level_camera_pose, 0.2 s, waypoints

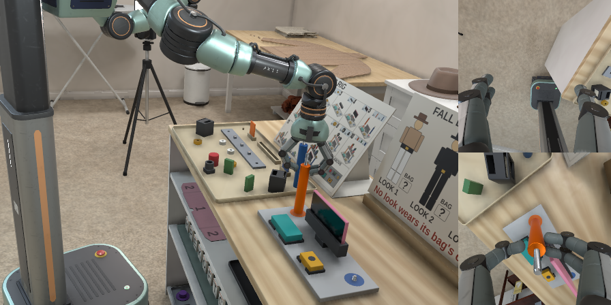R 226 511 1048, 0 100 0, 98 0 -19, 26, tips 0 -22 129, 12 21 131, -12 21 131. L -131 426 1866, 0 100 0, 60 0 -80, 126, tips 0 75 145, 12 -74 147, -12 -74 147. Base. Camera 643, 3 41 91, 100 -8 0
R557628512500600500598500481026t500500500i500500500m500500500 L467606716500600500560500420126t500500500i500500500m500500500 B500500500

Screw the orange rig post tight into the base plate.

R557628512500600500595500530026t500501500
